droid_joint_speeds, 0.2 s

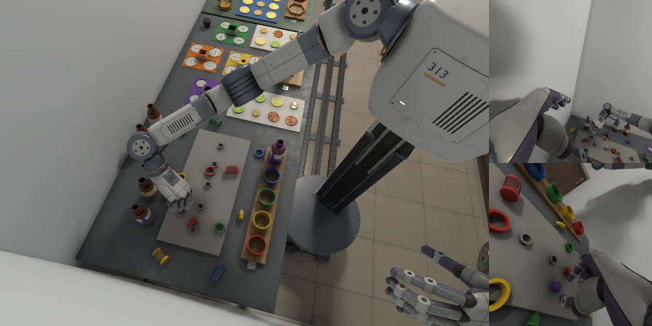R joints 35 35 -15 48 84 -89 -129, 574 -365 51, 33 19 -93, -27 96 10, 15, tips 15 26 125, 15 68 126, 7 44 74, -9 40 66, -21 39 59. L joints 15 24 8 131 85 -75 24, 425 113 413, -9 -85 -52, -85 34 -41, 96, tips 15 11 123, 21 -104 125, 4 -104 125, -13 -105 122, -28 -103 103. Torso joints 852. Base. Camera 662 -72 860, -37 -27 -89, -67 74 5

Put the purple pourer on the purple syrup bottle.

[0.29, -0.09, -0.34, -0.08, -0.36, -0.12, 0.20, 0.84, 0.000, 0.000, 0.000, 0.000, 0.000, 0.000, 0.000, 0.000, 0.000, 0.000, 0.000, 0.000, 0.000, 0.000, 0.000, 0.00, 0.00, 0.00, 0.01, 0.00, 0.00, 0.01, 0.00, 0.000, 0.000, 0.000, 0.000, 0.000, 0.000, 0.000, 0.000, 0.000, 0.000, 0.000, 0.000, 0.000, 0.000, 0.000, 0.000, 0.000, 0.000, 0.00]
